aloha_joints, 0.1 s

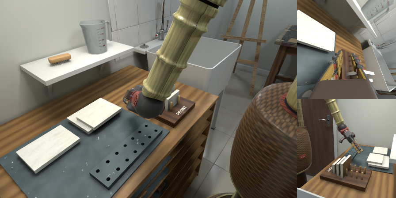R joints -46 10 78 69 -98 57 100, 580 237 880, 81 -36 -46, 11 -68 72, 30. Torso joints 259. Base. Camera 42 613 1310, 62 -55 -56, -67 -75 -1
[-0.802, 0.178, 1.365, 1.203, -1.706, 0.999, 1.750, 0.23, 0.259, 0.000, 0.000, 0.000]

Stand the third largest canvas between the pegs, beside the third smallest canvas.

[-0.808, 0.194, 1.424, 1.208, -1.954, 1.041, 1.706, 0.23, 0.259, 0.000, 0.000, 0.000]
